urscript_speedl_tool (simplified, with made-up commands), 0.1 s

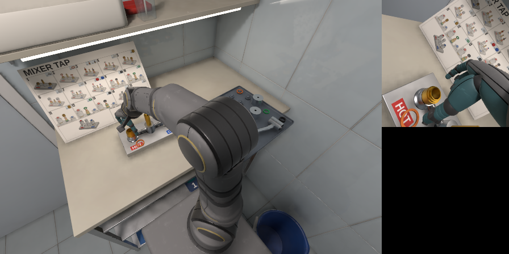R -238 499 419, 0 100 0, -80 0 60, 53, tips 13 -7 104, 13 81 104, 5 37 63. Base. Head -34 50. Camera 592, 0 76 64, 100 0 0

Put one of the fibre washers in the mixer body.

speedl(in_tool([0.000, -0.011, -0.009, 0.00, -0.01, 0.39]), a=5)
rq_move(135)
set_thumb([-0.004, 0.044, -0.051])
set_index([0.000, -0.051, -0.045])
set_middle([0.000, 0.000, 0.000])
set_base([0.000, 0.000, 0.00])
set_head([0.00, 0.00])
